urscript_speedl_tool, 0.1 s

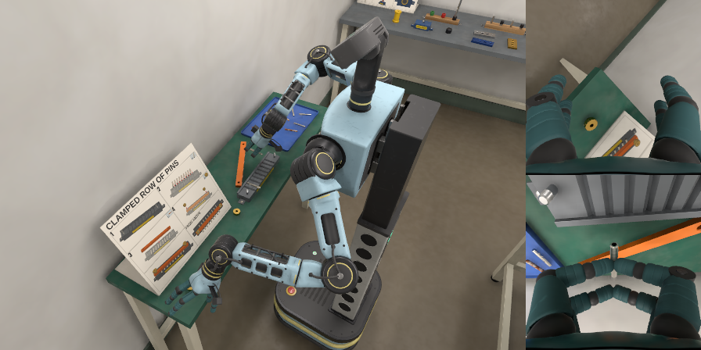R -33 1055 1168, -38 89 24, -52 0 -85, 0, tips 19 -6 109, 19 8 109, -19 6 108, -19 -6 109. L -199 1051 493, -46 84 -30, -78 -54 -31, 112, tips 19 66 131, 19 -66 131, -19 -66 131, -19 66 131. Base. Camera 1134, 0 72 70, 100 -1 0

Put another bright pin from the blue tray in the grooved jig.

speedl(in_tool([0.044, 0.139, -0.031, 0.00, 0.00, 0.00]), a=5) # right
rq_move(255) # right
set_thumb([0.000, 0.000, 0.000]) # right
set_index([0.000, 0.000, 0.000]) # right
set_middle([0.000, 0.000, 0.000]) # right
set_ring([0.000, 0.000, 0.000]) # right
speedl(in_tool([0.000, 0.000, 0.000, 0.00, 0.00, 0.00]), a=5) # left
rq_move(0) # left
set_thumb([0.000, 0.000, 0.000]) # left
set_index([0.000, 0.000, 0.000]) # left
set_middle([0.000, 0.000, 0.000]) # left
set_ring([0.000, 0.000, 0.000]) # left
set_base([0.000, 0.000, 0.00])
